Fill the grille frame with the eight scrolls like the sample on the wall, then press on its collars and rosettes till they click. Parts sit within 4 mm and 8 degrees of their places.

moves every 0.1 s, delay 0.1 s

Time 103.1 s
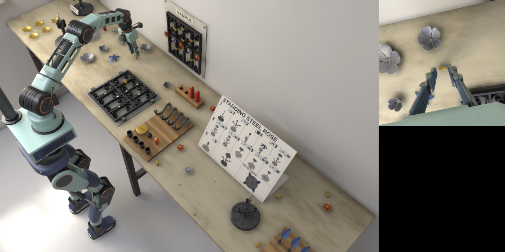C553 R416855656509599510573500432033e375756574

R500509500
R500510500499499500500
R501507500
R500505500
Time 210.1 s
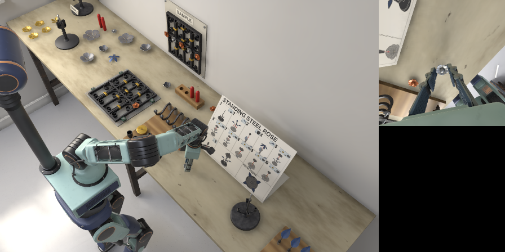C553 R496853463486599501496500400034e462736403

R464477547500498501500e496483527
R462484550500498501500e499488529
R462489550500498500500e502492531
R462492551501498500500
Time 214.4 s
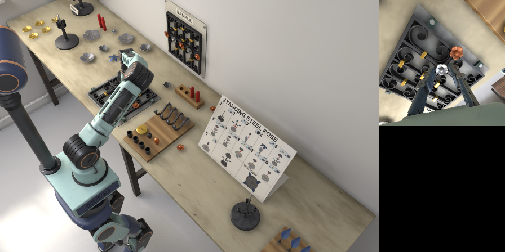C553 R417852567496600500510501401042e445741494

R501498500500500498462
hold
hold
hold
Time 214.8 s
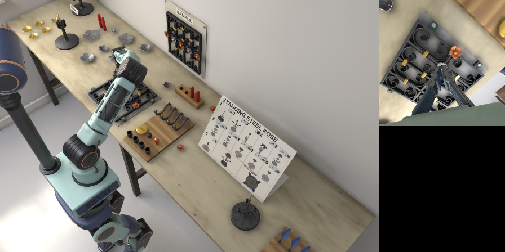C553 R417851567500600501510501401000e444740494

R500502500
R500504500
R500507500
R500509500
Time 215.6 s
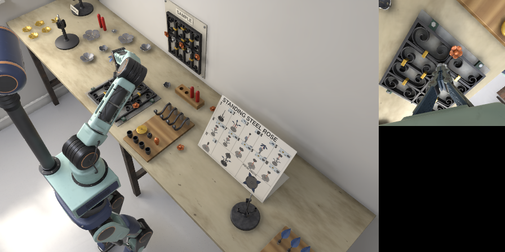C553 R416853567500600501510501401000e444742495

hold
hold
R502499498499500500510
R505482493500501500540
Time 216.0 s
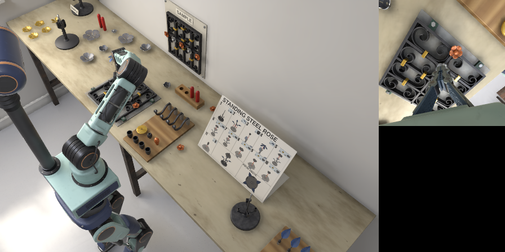C553 R417853567500600500510500401000e444741494

R515472479501502501540e509476471
R525474463501504501540e516474460
R534484453500507502532e517474453
R536489450499508503500e515476451
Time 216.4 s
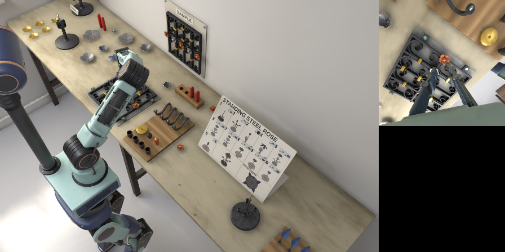C553 R426843553499600502504502400044e449730478

R538491447499510503500e512479449
R539494446499511503500e510482449
R539496447499512503500e507486450
R540497449499512503500e505489451
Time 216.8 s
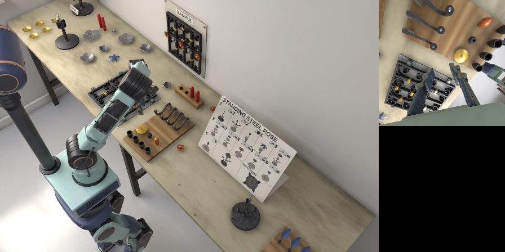C553 R441841533495600502490502400048e453723461

R541499450499512503500e504493454
R542499451499512503500e503495456
R543501452500511503500e502498458
R544502453500511503500e502501461
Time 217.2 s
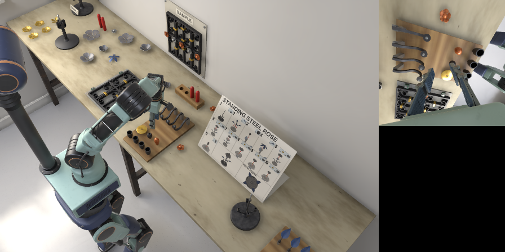C553 R458840511491600504472501404048e454719440

R547506456500511503500e506507466
R548512463500509502500e512514474
R547522474499507501500e520522484
R541529486499505500500
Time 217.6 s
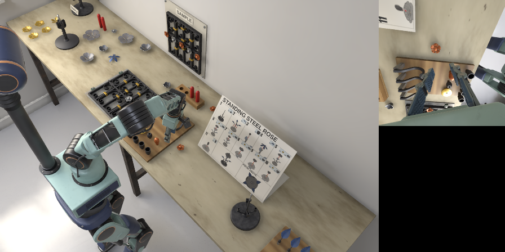C553 R479844493487599506458500409048e457722424

R525528496500503500500
R511523499
R503513500
hold
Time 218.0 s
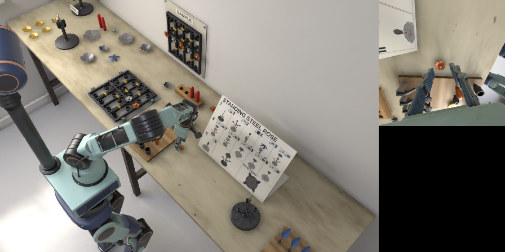C553 R488854490487599507455500411048e465732423

hold
hold
hold
R500504502
R500509503
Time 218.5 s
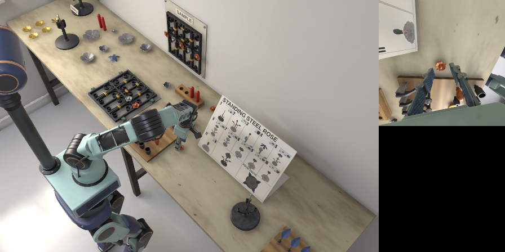C553 R488855490487599506455500411048e465732424

R500510502499500500500
R500509501
R500509500
R500508500
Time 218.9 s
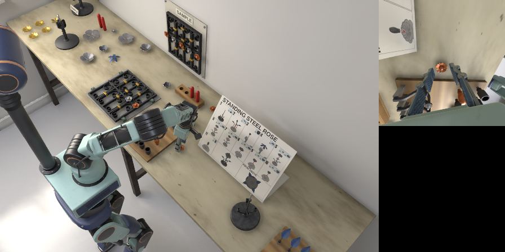C553 R488858491487599505455499411048e467734426

R500506500
R500504500
R500502500
hold
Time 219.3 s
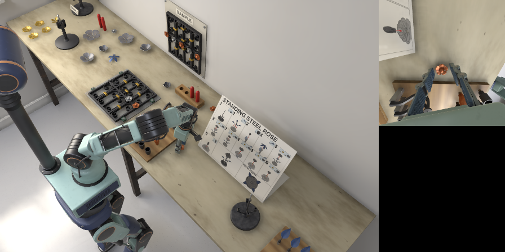C553 R488861491487599506455499411048e468735427

hold
R500500500500500500460
R500500500500500500460
R500500500500500500460
R500500500500500500460
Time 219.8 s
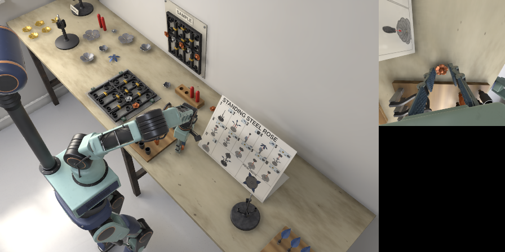C553 R488861491487599506455499411036e468735427

R500500500500500500490
R500500500500500500490
R500500500500500500490
hold
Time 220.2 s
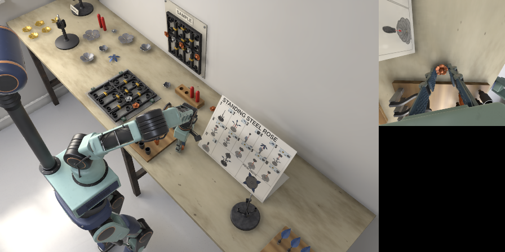C553 R488861491487599506455499411034e468735427

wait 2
R499490500e497496494
R496478500
R486466502
R475459507
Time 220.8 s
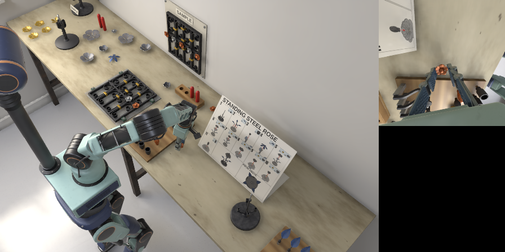C553 R486853492488599506455500411034e464730425

R465461516e475473503
R460469525500501501500e480479510
R458481535e487486521
R458490541500501501500e493492528
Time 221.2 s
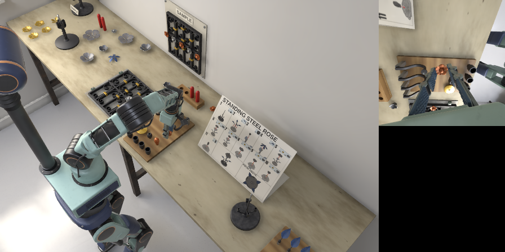C553 R472840500488599506454500411034e456721427

R457496544e496497533
R458500544e497500535
R459502544501501501500e498503537
R460504545e498505539
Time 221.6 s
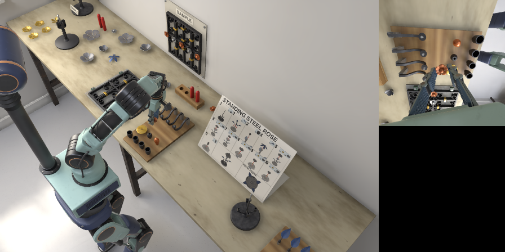C553 R453839519488599506454499411034e453719441

R461504546501501500500e497507541
R460504547e495509543
R462505547500501500500e493511543
R463505547501502500500e491513543
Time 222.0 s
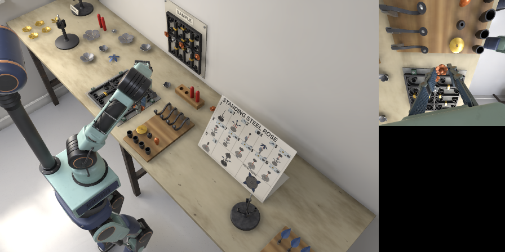C553 R436840539487599506452499412034e452722460

R463506547e489515542
R464506547e486517542
R464507548e484520543
R465508547501501500500e483522541
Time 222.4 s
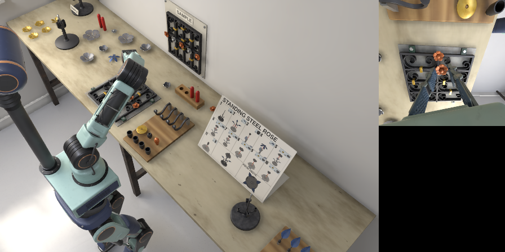C553 R420843560487599506451499413034e447729479

R468511543e482523538
R473515535e484523533
R484518522
R494517509
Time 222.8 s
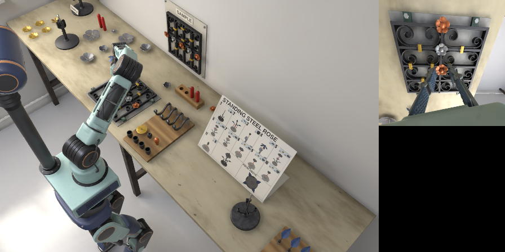C553 R406850578488599506450499413034e439741498

R499510502
hold
hold
hold
hold
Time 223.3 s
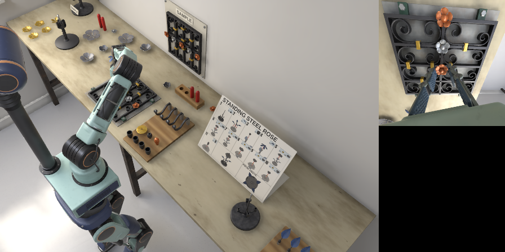C553 R406852578488599507450500413034e439742499

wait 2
R500502500
R500504500
R500505500
R500504500
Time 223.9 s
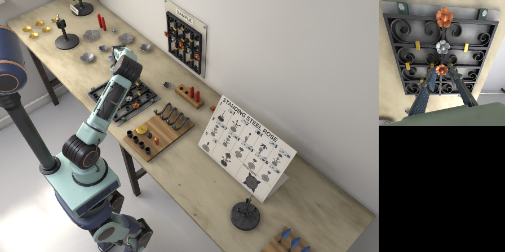C553 R406853578488599507450500413034e439743499

R500505500
R500505500
hold
R500501500
